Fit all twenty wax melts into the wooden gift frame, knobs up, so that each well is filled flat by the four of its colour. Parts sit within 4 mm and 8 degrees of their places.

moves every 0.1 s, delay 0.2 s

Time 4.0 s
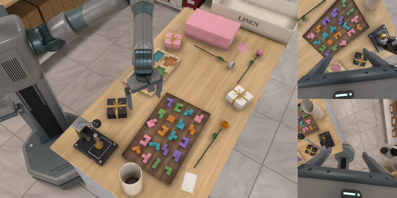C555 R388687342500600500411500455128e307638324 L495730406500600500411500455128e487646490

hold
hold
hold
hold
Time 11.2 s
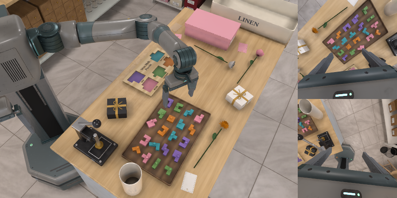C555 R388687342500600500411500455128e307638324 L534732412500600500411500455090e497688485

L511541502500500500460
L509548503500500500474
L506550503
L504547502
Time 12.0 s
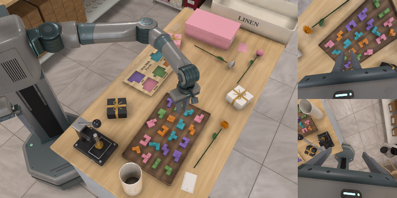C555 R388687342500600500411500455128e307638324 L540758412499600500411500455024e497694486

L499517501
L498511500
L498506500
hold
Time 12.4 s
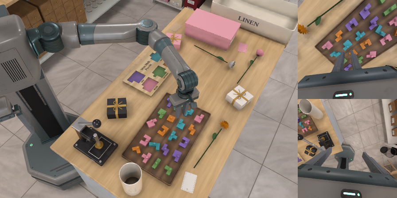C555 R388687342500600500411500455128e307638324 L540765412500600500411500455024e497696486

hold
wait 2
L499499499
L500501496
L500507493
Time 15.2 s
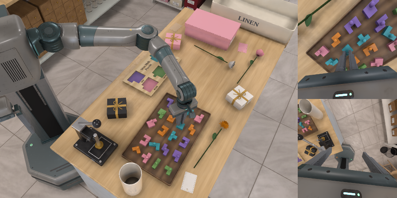C555 R388687342500600500411500455128e307638324 L540779409500600500411500455012e497701483

L498484501
L498472504500497500500
L496464511500494500500
L492465528500488500500
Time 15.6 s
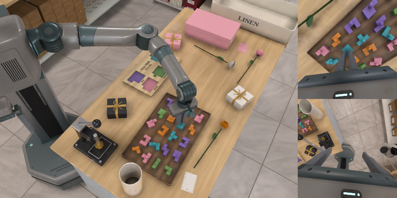C555 R388687342500600500411500455128e307638324 L540776410500600500411500455012e497700483

L488472547500482500500
L484482562500478500500
L482490569500476500500
L481495572500476501500
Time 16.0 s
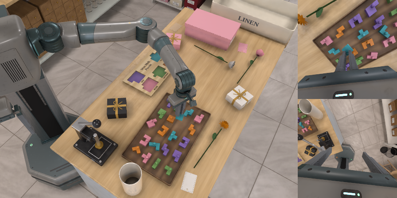C555 R388687342500600500411500455128e307638324 L538767421501600500420500440012e495695496

L481497572500476501500
L480498572500476501500
L480499572500475501500e470478557
L481498572500475500500e468479553
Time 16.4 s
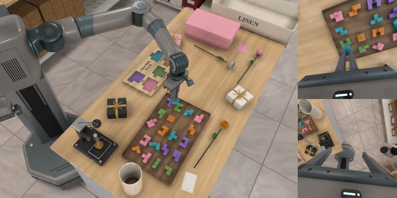C555 R388687342500600500411500455128e307638324 L532766444500600500438500421012e487687517

L481499573500475500500e465479551
L481499573500475501500
L481499573500476501500
L481498572500476501500
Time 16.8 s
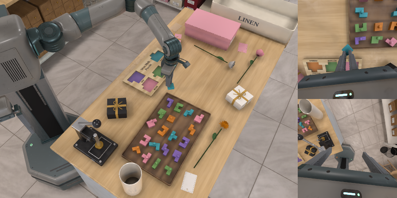C555 R388687342500600500411500455128e307638324 L526766467500600500463500407012e476679535

L480498572500476500500
L481498572500475500500e457481537
L481498573501475500500e458486534
L481499572501475500500
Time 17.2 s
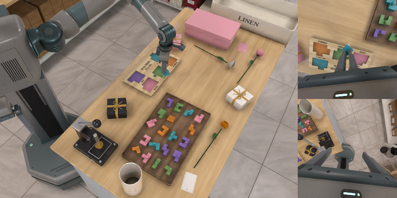C555 R388687342500600500411500455128e307638324 L521766490500600499489499401012e462672548

L481499571500476500500
L482499567500478500500
L484499561500479500500
L486501553501482500500e472497516
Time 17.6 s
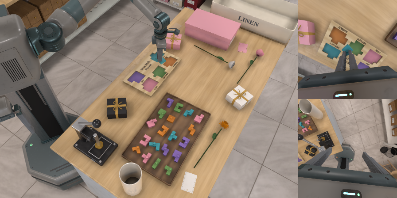C555 R388687342500600500411500455128e307638324 L515766513500600500516500401012e448668558

L488503546501484500500
L491507534500488500500
L493511524500492500500
L495512513500495500500
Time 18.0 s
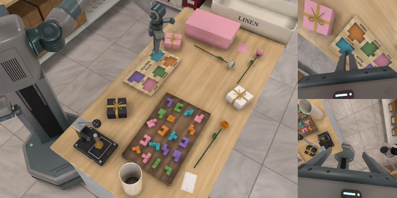C555 R388687342500600500411500455128e307638324 L511767529500600500534500406012e440667562

L497510506
L498506502
hold
hold
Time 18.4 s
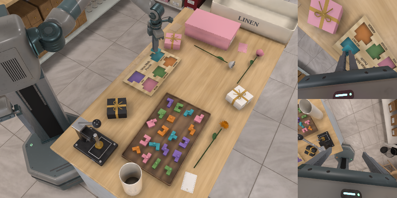C555 R388687342500600500411500455128e307638324 L511771532500600500538500408012e439668563

hold
hold
L499501500503500499500
L500503499505500498500
L501505499506500498500
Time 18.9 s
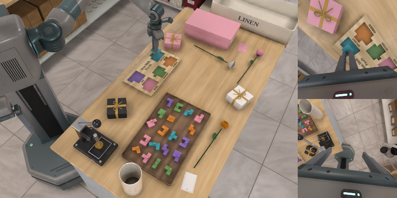C555 R388687342500600500411500455128e307638324 L511771532500600500538500408012e439668563

L500505499505500498500
L500506500
L499506500
L499506501
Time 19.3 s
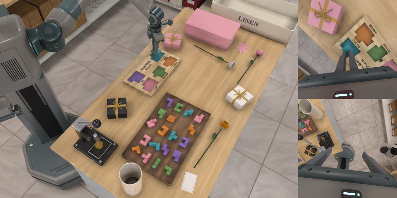C555 R388687342500600500411500455128e307638324 L511773531502600506538505408012e442667561

L499506501
L499506501
L499507500
L498507500
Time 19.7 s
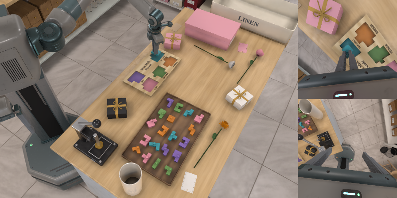C555 R388687342500600500411500455128e307638324 L511776532502600507538505408012e443667561

L498507500
L498506500
L499505500
hold
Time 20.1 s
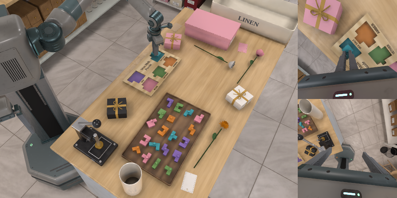C555 R388687342500600500411500455128e307638324 L511778531502600506538505408012e443668561

L499502501
hold
hold
hold
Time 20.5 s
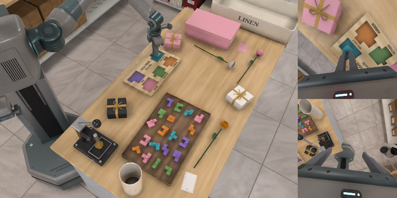C555 R388687342500600500411500455128e307638324 L511779531503600506538505408012e444669561

L499499501500500500500
hold
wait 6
L499499500500500500510
L499499500500500500508
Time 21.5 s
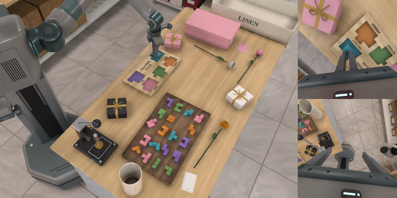C555 R388687342500600500411500455128e307638324 L511779531503600506538505408012e443669561

hold
hold
hold
L498494500497500501500
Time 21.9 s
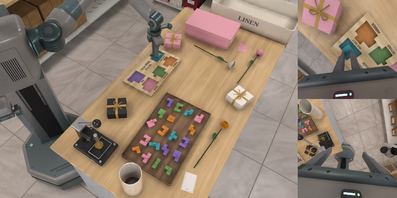C555 R388687342500600500411500455128e307638324 L511779531503600506538505408020e444669561

L498487500494500502500
L498476495494500502500
L498466487496501502505
L498466469
L498472451
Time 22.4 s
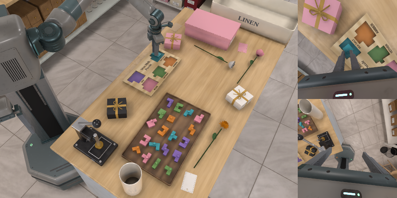C555 R388687342500600500411500455128e307638324 L511775531501600501538501408020e441668562

L497483436e524497485
L497491430e530503482
L497496427499501500500
L497498427
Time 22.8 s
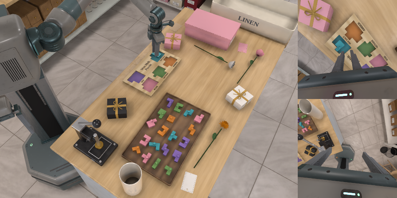C555 R388687342500600500411500455128e307638324 L511766515500600501537501407025e447665558

L496499427
L496499426
L496499426e542518467
L496499426500501500500e542521465
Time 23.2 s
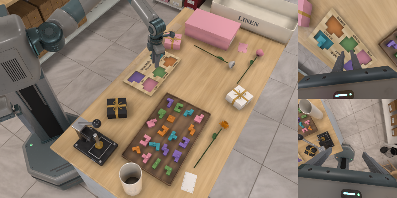C555 R388687342500600500411500455128e307638324 L510766492500600500537500407025e459667550

L496499426e542524462
L496499426e542527458
L497499426499501499500
L497498426
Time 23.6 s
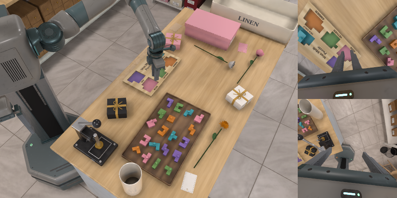C555 R388687342500600500411500455128e307638324 L510766468500600501536501407025e473675538

L497498426
L496499426
L496499426500501500500
L496499426
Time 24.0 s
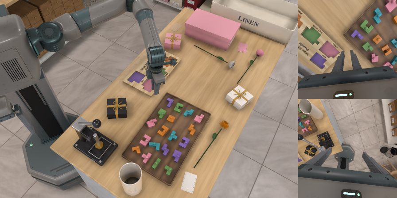C555 R388687342500600500411500455128e307638324 L509766444500600500535500406025e485684521

L496498426
L496498426
L496499427499501500500
L496499428e513523429
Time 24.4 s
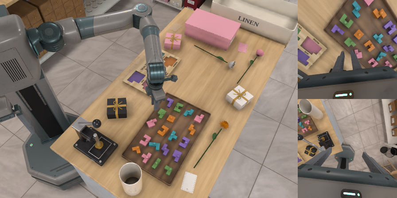C555 R388687342500600500411500455128e307638324 L509766420500600501535501406025e494694501

L496500432e509519433
L496500437500501499500e506514434
L496504445
L497507453
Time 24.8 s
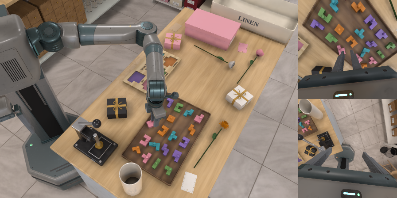C555 R388687342500600500411500455128e307638324 L508766397499600500534500406025e497701479

L498513466
L498517478
L499517489
L499513495
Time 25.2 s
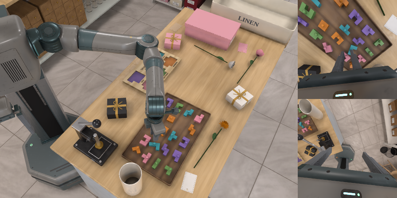C555 R388687342500600500411500455128e307638325 L507769382500600501533501406025e497705466

L499508499
hold
hold
hold
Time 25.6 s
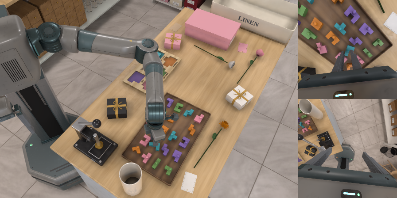C555 R388687342500600500411500455128e307638325 L507774380500600500533500406025e497706465

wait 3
L499503500
L499508499500500500495
L499512499
L499512499
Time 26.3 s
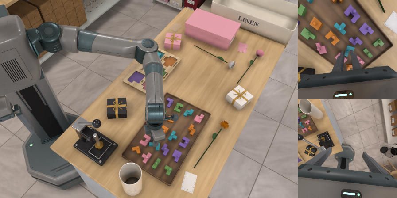C555 R388687342500600500411500455128e307638325 L507775380500600500533500406024e497707465

L499509500
L499506500
hold
L498501501500500500488
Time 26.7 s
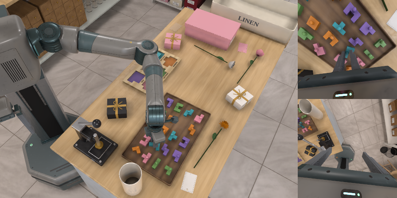C555 R388687342500600500411500455128e307638324 L508779380500600500533500406020e497708465

hold
hold
hold
L499499500500500500495
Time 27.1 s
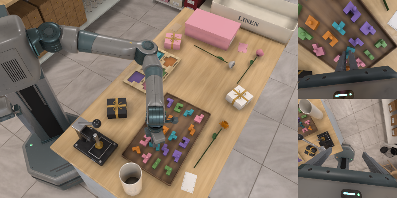C555 R388687342500600500411500455128e307638325 L508779380500600500533500406012e497708465

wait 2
L499493501
L499485501
L499473503500501499500
L499464509
L500464527500503500500
L502471546500504500500
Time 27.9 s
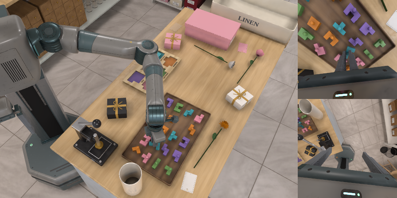C555 R388687342500600500411500455128e307638325 L508775380500600500533500406012e497706466

L503482561500505500500
L504491569500506500500
L504496572500506501500
L504498573500506501500
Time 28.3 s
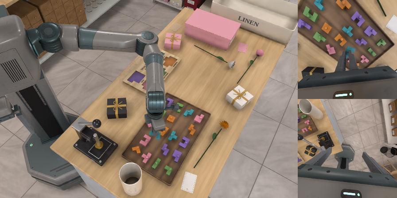C555 R388687342500600500411500455128e307638325 L509766394501600500529499404012e497701482

L504498573500506501500
L504498572501506500500
L504498573501506500500
L504498573501506500500
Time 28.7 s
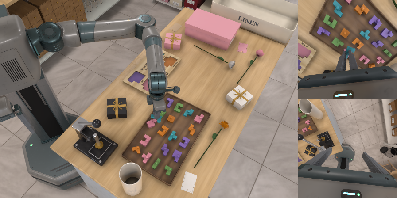C555 R388687342500600500411500455128e307638324 L511766418500600499522499402012e493693504

L504498573500506500500
L504498573500505500500e470471553
L504498573500505500500
L504498573500505500500
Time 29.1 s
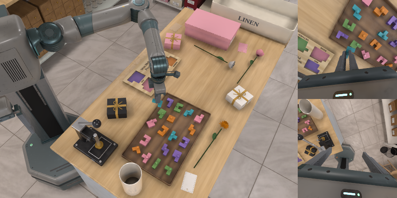C555 R388687342500600500411500455128e307638324 L512766441500600500515500401012e484682523

L504499573500506500500
L504499573501506500500
L504499573501506500500e465480536
L504498573501506500500
